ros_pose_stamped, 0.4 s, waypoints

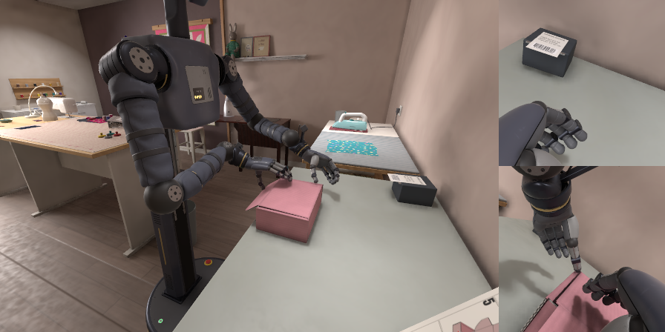R 363 83 939, 46 16 -88, 86 19 48, 96, tips 16 -8 123, 21 106 124, 4 106 125, -12 107 121, -28 104 102. L 538 154 952, 36 -69 -63, -85 -52 7, 60, tips 12 -9 125, 21 -84 126, 5 -84 125, -13 -85 122, -28 -87 109. Base. Camera 602 -665 1316, -39 84 -37, 91 42 -1
right_pose: {position: {x: 0.3632, y: 0.0830, z: 0.9393}, orientation: {x: 0.602, y: 0.759, z: 0.211, w: 0.133}}
right_gripper: {position: 0.0960}
right_thumb: {thumb_x: 0.0159, thumb_y: -0.0078, thumb_z: 0.1229}
right_index: {index_x: 0.0208, index_y: 0.1061, index_z: 0.1239}
right_middle: {middle_x: 0.0039, middle_y: 0.1060, middle_z: 0.1253}
right_ring: {ring_x: -0.0125, ring_y: 0.1072, ring_z: 0.1214}
right_little: {little_x: -0.0282, little_y: 0.1043, little_z: 0.1023}
left_pose: {position: {x: 0.5375, y: 0.1539, z: 0.9524}, orientation: {x: 0.794, y: -0.430, z: 0.357, w: 0.240}}
left_gripper: {position: 0.0605}
left_thumb: {thumb_x: 0.0115, thumb_y: -0.0086, thumb_z: 0.1248}
left_index: {index_x: 0.0211, index_y: -0.0843, index_z: 0.1255}
left_middle: {middle_x: 0.0045, middle_y: -0.0837, middle_z: 0.1251}
left_ring: {ring_x: -0.0127, ring_y: -0.0847, ring_z: 0.1215}
left_little: {little_x: -0.0279, little_y: -0.0867, little_z: 0.1094}
base: {forward: 0.0000, left: 0.0000, turn_left: 0.000}

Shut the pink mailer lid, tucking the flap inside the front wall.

right_pose: {position: {x: 0.3451, y: 0.0833, z: 0.9389}, orientation: {x: 0.602, y: 0.758, z: 0.211, w: 0.134}}
right_thumb: {thumb_x: 0.0156, thumb_y: -0.0080, thumb_z: 0.1230}
right_index: {index_x: 0.0207, index_y: 0.1063, index_z: 0.1238}
right_middle: {middle_x: 0.0040, middle_y: 0.1059, middle_z: 0.1245}
right_ring: {ring_x: -0.0125, ring_y: 0.1073, ring_z: 0.1214}
right_little: {little_x: -0.0281, little_y: 0.1041, little_z: 0.1026}
left_pose: {position: {x: 0.5675, y: 0.1576, z: 0.9545}, orientation: {x: 0.771, y: -0.491, z: 0.308, w: 0.265}}
left_gripper: {position: 0.0615}
left_thumb: {thumb_x: 0.0117, thumb_y: -0.0081, thumb_z: 0.1242}
left_ring: {ring_x: -0.0126, ring_y: -0.0849, ring_z: 0.1215}
